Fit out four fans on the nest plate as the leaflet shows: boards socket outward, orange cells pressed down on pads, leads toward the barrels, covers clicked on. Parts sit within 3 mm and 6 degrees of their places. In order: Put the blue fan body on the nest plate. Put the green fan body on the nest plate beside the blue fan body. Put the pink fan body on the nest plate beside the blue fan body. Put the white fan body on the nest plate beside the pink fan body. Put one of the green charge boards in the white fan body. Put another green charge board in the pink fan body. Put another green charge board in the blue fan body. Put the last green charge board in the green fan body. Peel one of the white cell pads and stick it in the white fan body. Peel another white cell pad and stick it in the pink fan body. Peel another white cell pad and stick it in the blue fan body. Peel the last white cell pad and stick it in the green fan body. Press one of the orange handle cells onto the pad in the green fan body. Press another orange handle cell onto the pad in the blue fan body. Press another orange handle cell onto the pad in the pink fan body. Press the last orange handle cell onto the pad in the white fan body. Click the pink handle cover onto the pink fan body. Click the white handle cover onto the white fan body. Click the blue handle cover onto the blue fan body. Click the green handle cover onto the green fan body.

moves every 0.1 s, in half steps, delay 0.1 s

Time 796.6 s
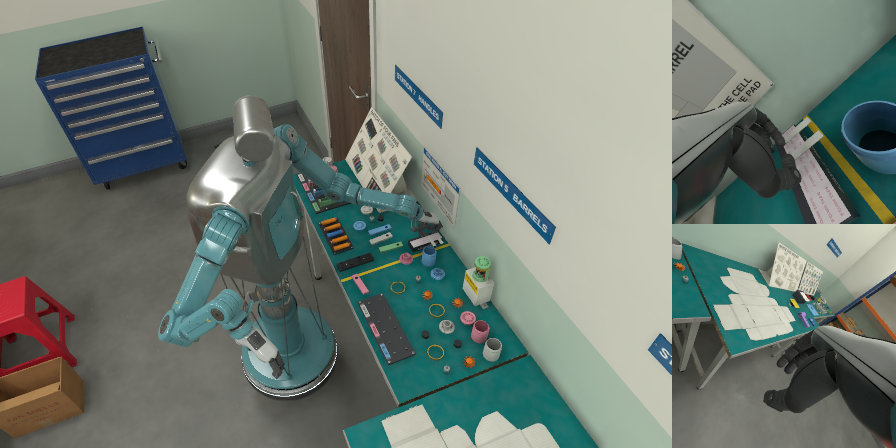C545 R430801418501600500574500432038t515520625i521573625m504573625e360800449 L566873596500600501406500466008t518469606i518437608m507456574e476819617

L500512500
L500512500497498500500e504498507
L500510500e505498509
L501512502500500500500e504498505
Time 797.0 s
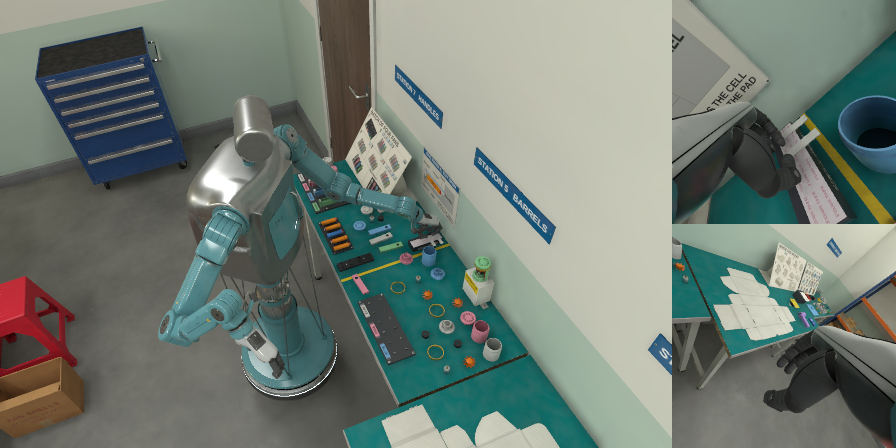C545 R430801418501600500574500432038t515520625i521573625m504573625e360800449 L566875596500600500406500466008t518469606i518437608m507456574e476819618

L500512500e503498500
L500512500e501498502
hold
L500500500
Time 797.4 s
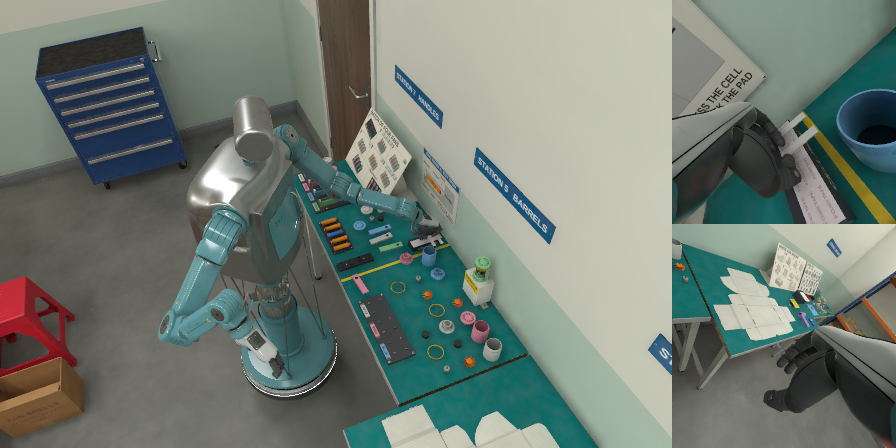C545 R430801418501600500574499432038t515520625i521573625m504573625e360800449 L566877596501600500406501466007t518469606i518437607m507456574e477819619

hold
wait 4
Lt500498500i500502500
Lt499495500i500505500
Lt500495500
